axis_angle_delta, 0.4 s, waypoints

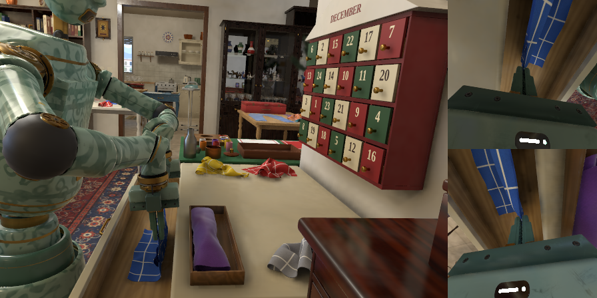R 427 -242 744, 10 -1 -99, 99 0 10, 3. L 426 -16 743, 10 -1 -99, -99 1 -10, 3. Base. Camera 481 -964 1118, 12 97 -21, 99 -11 6

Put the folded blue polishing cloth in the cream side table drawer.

right position: 0.7 0.0 -2.1; rotation: 0.02 -1.00 -0.01 6.4; gripper: 0.6
left position: 1.5 -0.1 -2.1; rotation: 0.00 -1.00 0.00 6.3; gripper: 0.5
base: 0.0 0.0 0.0
